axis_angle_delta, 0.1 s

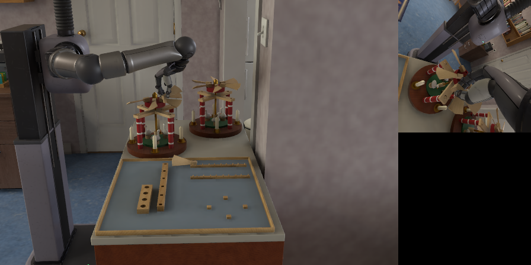R 435 -245 228, 5 13 -99, -73 68 5, 7, tips 12 30 104, 19 49 105, 6 50 105, -8 36 47. Base. Camera 508 -1607 598, 3 94 -35, 100 -3 -1

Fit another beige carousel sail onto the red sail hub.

position: -1.3 5.6 2.0; rotation: -0.13 -0.06 0.99 18.2; gripper: 0.0; thumb: 0.2 1.7 -0.6; index: -0.1 -0.9 -0.3; middle: -0.1 -0.7 -0.4; ring: 0.0 0.0 0.0
base: 0.0 0.0 0.0
